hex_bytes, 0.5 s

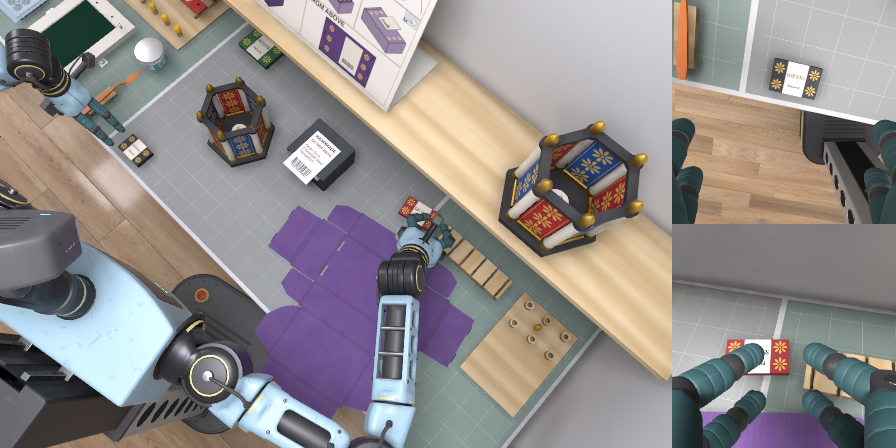R 199 1023 284, 38 71 59, 84 0 -55, 25, tips 19 -20 131, 19 20 131, -19 21 131, -19 -21 131. L -520 964 510, 0 100 0, 85 0 -53, 112, tips 19 66 131, 19 -66 131, -19 -66 131, -19 66 131. Base. Camera 1154, 0 96 28, 100 0 0

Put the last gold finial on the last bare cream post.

6D6E0585E7C57AF83DC81800800800800800800800800800800800800800800800800800800000800800800800800800800800800800800800800800800
